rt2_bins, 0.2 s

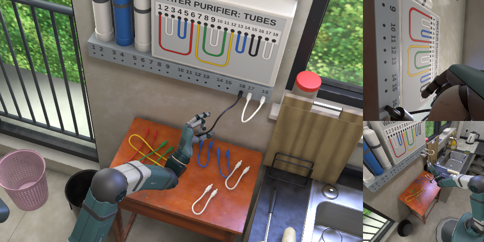R 656 -184 387, 82 -57 6, 19 36 91, 38, tips 15 10 125, 15 83 126, 7 44 74. Base. Camera -333 -455 1649, 59 22 -78, 40 -91 4

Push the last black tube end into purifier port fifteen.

0 129 124 121 135 153 127 160 128 131 128 128 126 128 128 128 128 128 128 128
